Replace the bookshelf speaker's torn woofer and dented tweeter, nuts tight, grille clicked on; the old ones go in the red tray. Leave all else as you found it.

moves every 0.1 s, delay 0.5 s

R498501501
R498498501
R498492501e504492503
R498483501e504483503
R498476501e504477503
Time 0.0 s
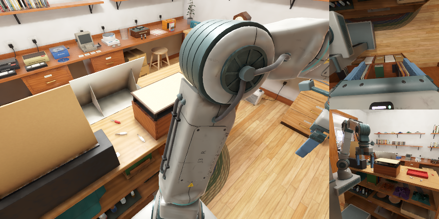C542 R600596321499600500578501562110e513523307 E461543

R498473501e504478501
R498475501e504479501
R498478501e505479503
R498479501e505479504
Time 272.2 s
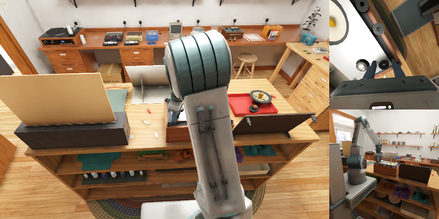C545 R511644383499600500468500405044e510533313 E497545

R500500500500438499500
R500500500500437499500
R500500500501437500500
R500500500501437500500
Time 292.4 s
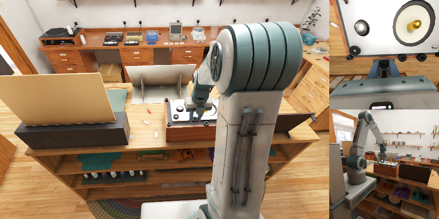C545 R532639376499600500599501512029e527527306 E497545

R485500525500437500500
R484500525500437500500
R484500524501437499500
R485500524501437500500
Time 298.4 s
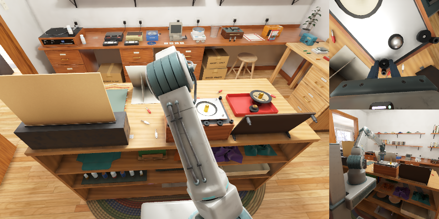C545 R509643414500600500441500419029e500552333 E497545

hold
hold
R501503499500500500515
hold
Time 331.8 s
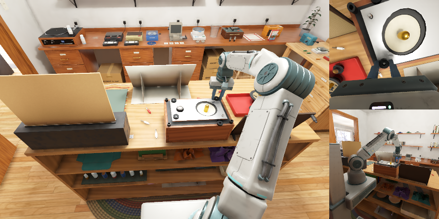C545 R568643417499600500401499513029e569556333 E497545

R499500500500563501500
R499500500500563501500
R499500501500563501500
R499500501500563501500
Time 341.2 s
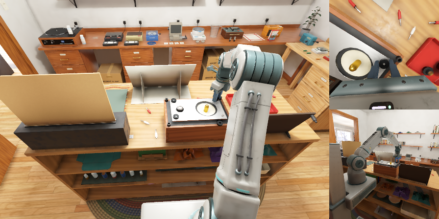C545 R568644416500600500582500557028e550551337 E497545

R500500500500564501500
R500500500500564501500
R500500500500564501500
R500500500500563500500
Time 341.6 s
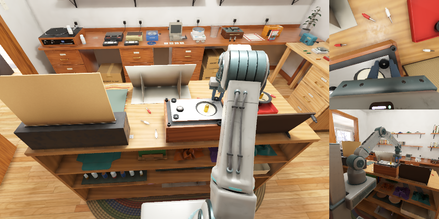C545 R568644416500600500596500474028e544551339 E497545

R500500500500563500500
R500500500500564500500
R500500500500564500500
R500500500500564500500
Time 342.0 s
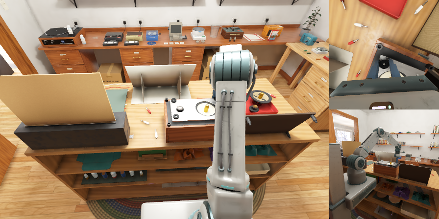C545 R568644416499600500541500409028e538553341 E497545

R500500499500564501500
R500500499500564501500
R500500499500564501500e482511506
R500500499500564501500
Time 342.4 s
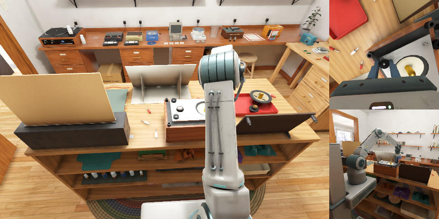C545 R568644416499600500456500410028e532555343 E497545

R500500499500551501500
R500500499500529500500
R500500500500510500490
R500500500500502500490
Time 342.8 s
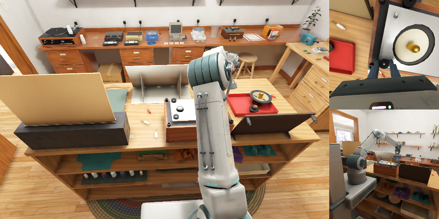C545 R568644416499600500403500477028e525558345 E497545

R500500500500501500490
hold
hold
R500500500500501500513
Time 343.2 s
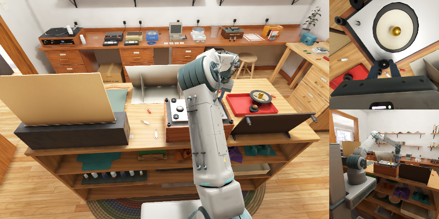C545 R568644416499600500409499541029e520561347 E497545

hold
hold
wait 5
R500489499500498500500
R500479498500493500500
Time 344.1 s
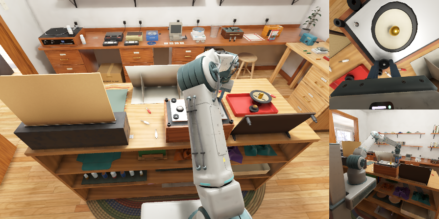C545 R568644416500600500410499543029e520561347 E497545

R500478494500484500500
R500487489499474500500
R499495484499460500500
R499498481500448500500
R498500477500441500500
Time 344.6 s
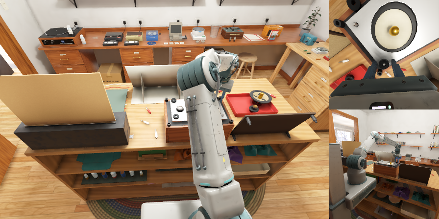C545 R568643416500600500410500543042e520561346 E497545

R498500477500438499500
R498500477500438499500
R498500477500438500500
R499500476500437500500
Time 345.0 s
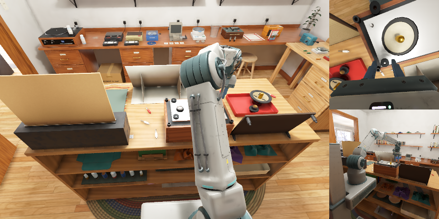C545 R568637412500600500400500510042e522554342 E497545

R499500476500437500500
R498500477500438499500
R498500477500438499500
R498500477499438499500
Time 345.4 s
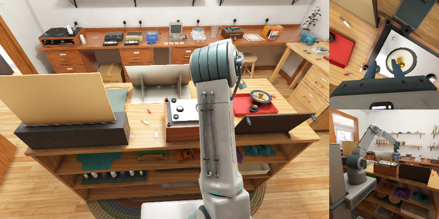C545 R567637404500600500426500433042e526545333 E497545

R499500476499438500500
R498500477500438500500
R498500478500440500500
R498499480500447499500
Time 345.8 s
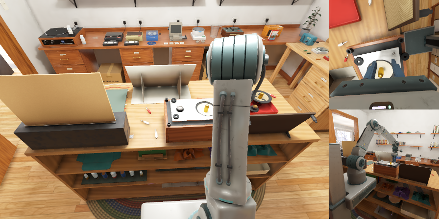C545 R566637394499600501503501400042e532537324 E497545

R499500484500457499500
R499500489500471500500
R500500494500482500500
R500500497499490500500
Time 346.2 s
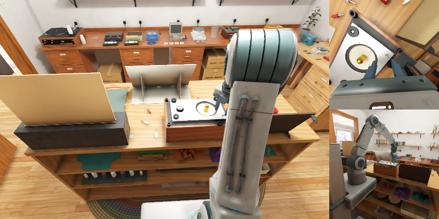C545 R565637385499600500577501437042e537532316 E497545

R500500498499494500500
R500500499500497500500
R500500499500498500500
hold
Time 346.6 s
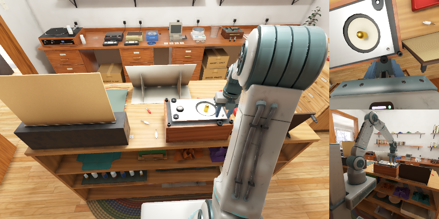C545 R565637378499600501600501493042e540529310 E497545

hold
hold
R499513498
R498525497
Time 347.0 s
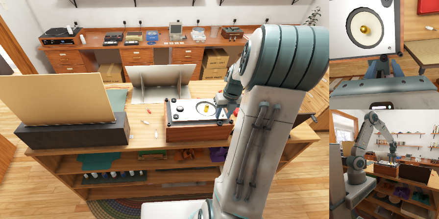C545 R564637377499600500600501503042e540529309 E497545

R499531498
R500527499
R500517499
hold
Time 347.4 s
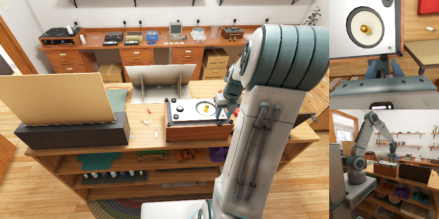C545 R564637377499600500600501504042e540529309 E497545

hold
hold
R500500500500500500460
R500500500500500500460
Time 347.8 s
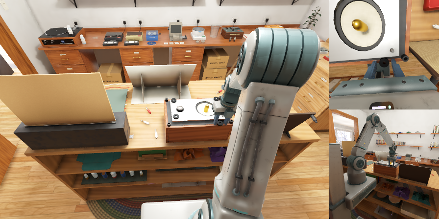C545 R564648376499600500600501504042e541531314 E497545

R500500500500500500460
hold
hold
hold
R500486500
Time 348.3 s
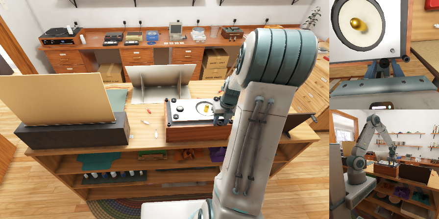C545 R564649376499600500600501504040e542532315 E497545

R501473501500499500500
R501468501500496500500
R501476501500490500500
R502487503500478500500
R502496504500465500500
R503500506500452500500
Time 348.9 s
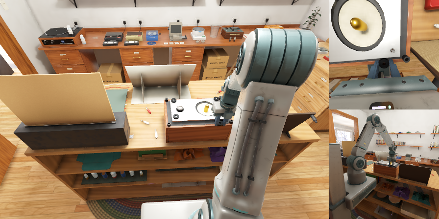C545 R564648376499600500600501504029e541531314 E497545

R504500507500444499500
R505500507501439499500
R504500507501438499500
R504500508501438500500
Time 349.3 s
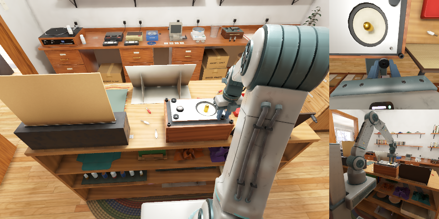C545 R564638377499600500598501519029e541529309 E497545

R504500508500438500500
R505501507500438499500
R504500507501438499500e511504503
R504500507501439499500
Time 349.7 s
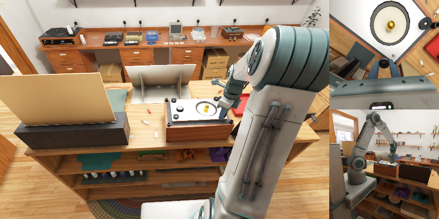C545 R566638379500600500560501580029e545529309 E497545

R503500507500440500500
R504501506500448500500
R503501505500457500500
R502500503501470500500
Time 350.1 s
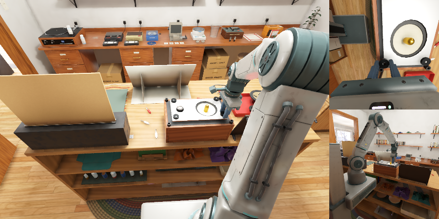C545 R567638382499600500479500598029e551531310 E497545

R501500502500481500500e513503499
R501500501500490500500
R501501501500494500500
R500501501500496500500
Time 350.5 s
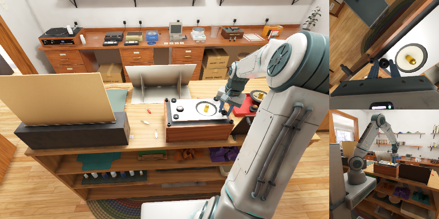C545 R569638385499600500415499553029e556533311 E497545

Re504502499
R500500500
R500500499500500500500
hold
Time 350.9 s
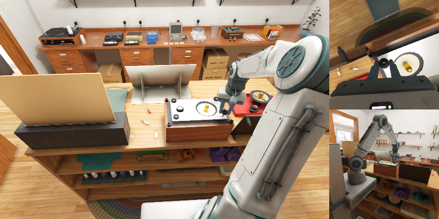C545 R570638386499600500403499524029e561534311 E497545

hold
hold
hold
R500505502
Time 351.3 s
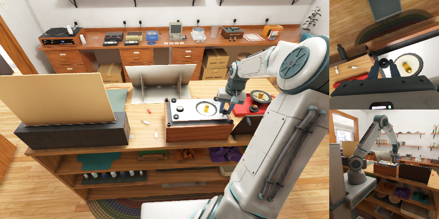C545 R570638386499600500402499521029e562535311 E497545

R499511503e508505505
R499514502e511507505
R500513500e510506503
R499509499
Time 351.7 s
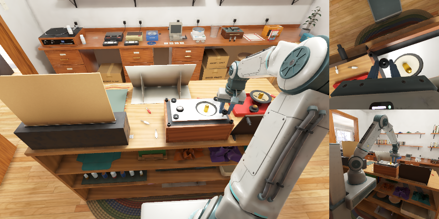C545 R570638386499600500402499520029e562535311 E497545

hold
hold
R499503499500524501500
R499503499500548501500
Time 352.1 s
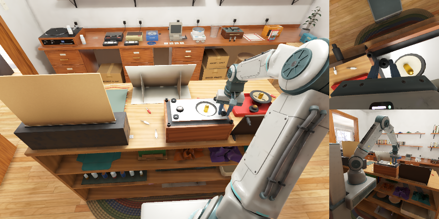C545 R569642387500600500402500520029e564536312 E497545

R499503499499562501500
R498503499499563501500
R498503500500564501500
R498503500500564501500
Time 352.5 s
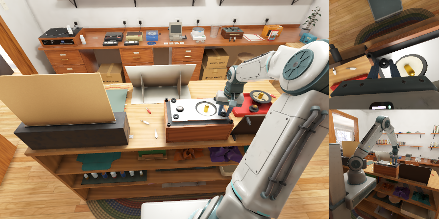C545 R570643387500600500402500522029e565537313 E497545

R498503500500564502500
R498503501500564502500
R498503501500564501500
R498503501500563501500
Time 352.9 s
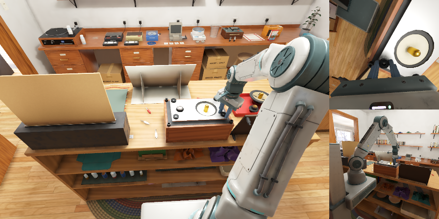C545 R570643387500600500450500586029e560536314 E497545

R498503502500563501500
R498503502500564501500
R498503502500564501500
R499503503500564501500
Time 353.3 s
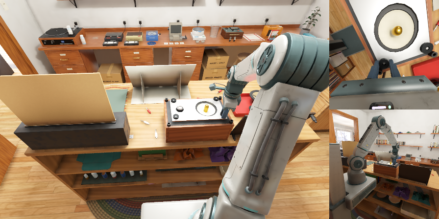C545 R570643387500600500534500594029e554535316 E497545

R499503503500564501500
R499503503500564501500
R500503503501564501500
R500503503501563501500
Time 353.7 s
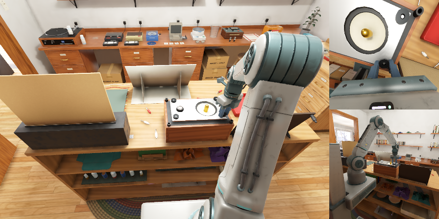C545 R570643387500600500594500535029e548534318 E497545

R500503503501563501500
R501503502501564501500
R501503502501564501500
R501503502501564500500
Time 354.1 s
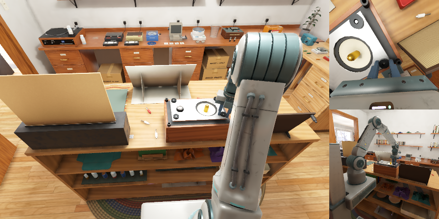C545 R569643387500600499587499451029e542535320 E497545

R501503502501564500500
R501503501501564500500
R501503501500564500500
R501503501500564500500
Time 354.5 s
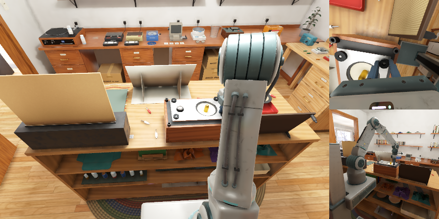C545 R569643387499600499520499402029e536536322 E497545

R501503500500564500500
R501503500500564500500
R501503500500564500500
R500503500500560500500
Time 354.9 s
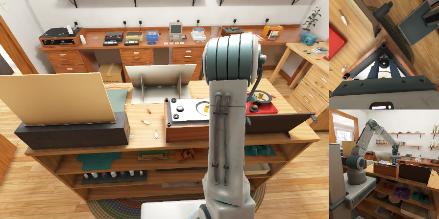C545 R569643387499600500438499422029e529538325 E497545

R500503500500540500500
hold
hold
hold
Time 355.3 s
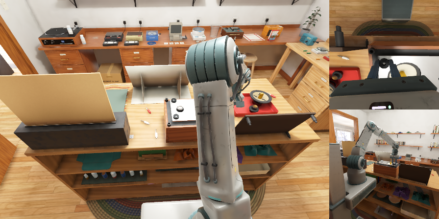C545 R569644387499600500400499497029e522541328 E497545

R500503500500500500516
hold
hold
hold
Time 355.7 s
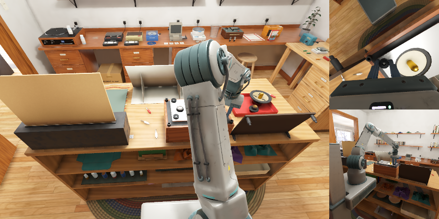C545 R569644387500600500409500541029e516544331 E497545

R500499500500488500500
R500500500500465500500
R500500500500445500500
R500499500500438500500
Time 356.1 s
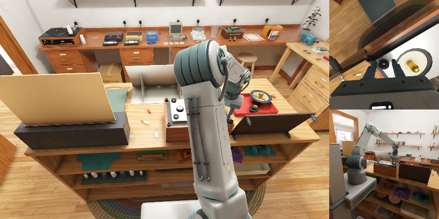C545 R569644387500600499409500541045e516544331 E497545

R500499500500437500500
R500499500500437500500
R500500500500437500500
R500500500500437500500
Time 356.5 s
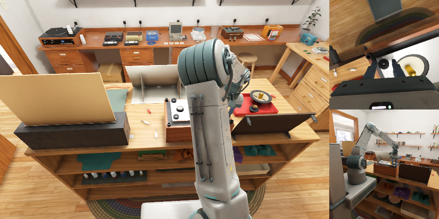C545 R569644387500600500401500513045e518543330 E497545

R500500500500437500500
R500500500500437500500
R500500500500437500500
R500499500500438500500
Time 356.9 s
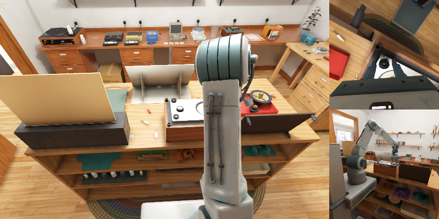C545 R569644387500600500426500432045e526539326 E497545

R500500500500438500500
R500500500500437500500
R500500500500437499500
R501499500501437499500
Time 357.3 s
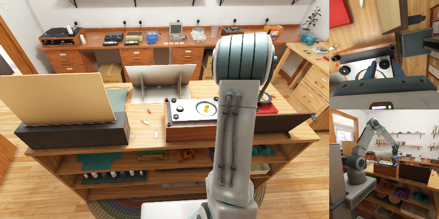C545 R569644387499600500504500400045e533537323 E497545

R500500500500437500500
R500500500500437500500
R500500500500437499500
R500500500500437499500
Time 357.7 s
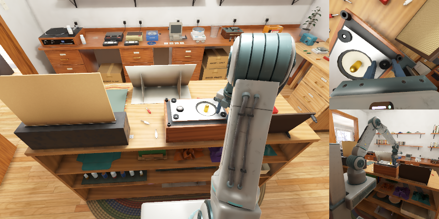C545 R569644387499600500579500439045e540535321 E497545

R500500500500437499500
R500500500500438500500
R500500500500438500500
R500500499500437500500
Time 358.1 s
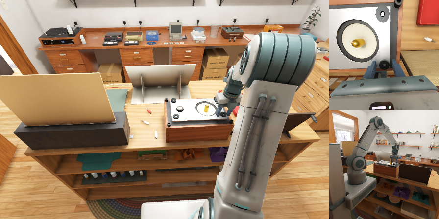C545 R569644387499600500598501521045e546535319 E497545

R500500500500437499500
R500500500501437499500
R500500500501437500500
R500500500500437500500e514503496
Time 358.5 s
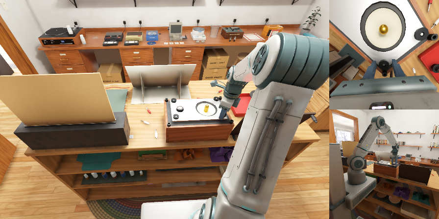C545 R569644387499600500548500588045e552535317 E497545

R501500500500437499500
R500500500500437499500
R500500500500450500500e523506495
R500500500500473500500
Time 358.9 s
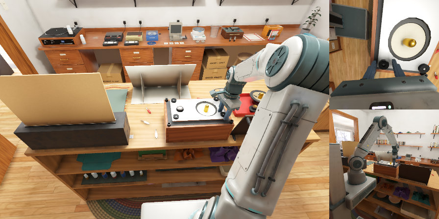C545 R569644387500600500464500593045e558535315 E497545

hold
R499500500
hold
hold
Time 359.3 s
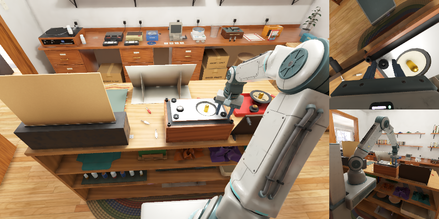C545 R569644387500600500406500533045e564537313 E497545

hold
R500500499
R500500498500500501460e505501497
R500500498500500501460e506501497
